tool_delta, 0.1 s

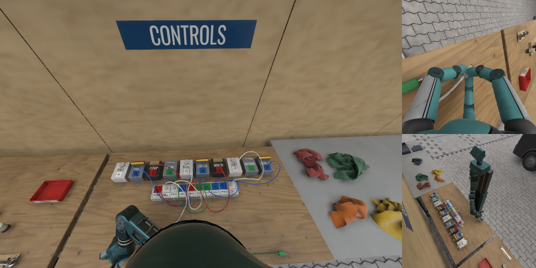R -388 777 26, -66 71 -24, -62 -35 70, 6, tips 0 -14 151, 4 2 147, -13 8 151. Base. Camera 827, 0 72 70, 100 0 0

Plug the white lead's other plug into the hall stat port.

R502500497500500500494t500507496i502501501m510494495 B500500500
